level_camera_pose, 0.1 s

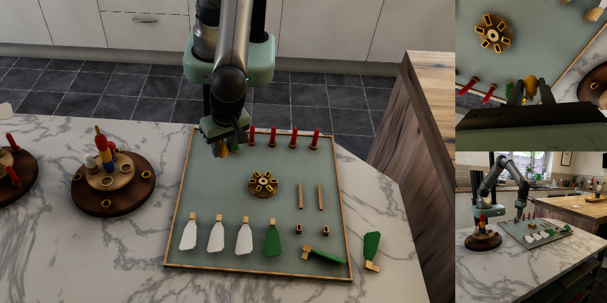R -10 728 713, -6 99 12, -88 0 -47, 29. Base. Camera 1699, 0 72 70, 100 0 0
R498682428494599512412500453029 B500500500

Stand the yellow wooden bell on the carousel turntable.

R485681425493599512413500452000
